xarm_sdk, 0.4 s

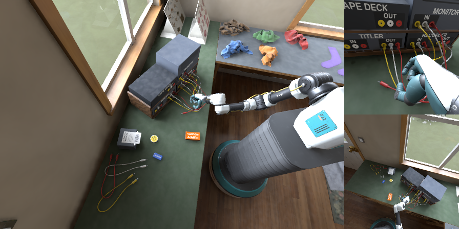R 487 -414 80, 49 11 -87, 21 -98 0, 11, tips 17 28 107, 17 66 108, 7 44 74, -10 40 66, -21 39 59. Base. Camera 786 149 1054, -13 -46 -88, -98 20 3
arm.set_servo_cartesian([486.9, -413.6, 79.9, 180.0, -29.9, 12.4])
arm.set_gripper_position(100)
arm.move_thumb(17.1, 28.3, 106.9)
arm.move_index(17.5, 65.6, 108.0)
arm.move_middle(6.6, 43.5, 73.6)
arm.move_ring(-9.6, 40.1, 66.0)
arm.move_little(-21.3, 38.7, 59.3)
base.move(0.0, 0.0, 0.0)

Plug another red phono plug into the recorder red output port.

arm.set_servo_cartesian([487.0, -411.6, 56.5, 180.1, -30.0, 12.9])
arm.set_gripper_position(102)
arm.move_thumb(16.9, 27.5, 106.7)
arm.move_index(17.3, 66.2, 108.2)
arm.move_middle(6.6, 43.3, 73.3)
arm.move_ring(-9.6, 40.4, 65.2)
arm.move_little(-21.1, 38.6, 59.3)
